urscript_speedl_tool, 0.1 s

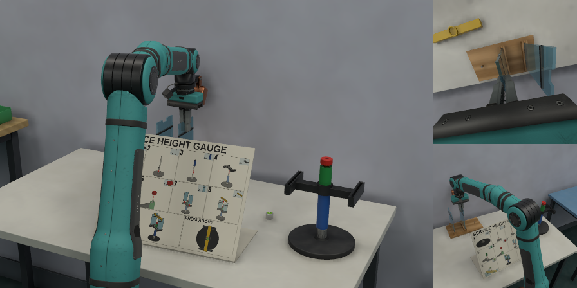R -101 657 2012, 0 100 0, -90 0 43, 5. Camera 840, 0 34 94, 100 0 0

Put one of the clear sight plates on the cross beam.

speedl(in_tool([0.000, -0.010, -0.121, 0.00, 0.00, 0.00]), a=5)
rq_move(254)
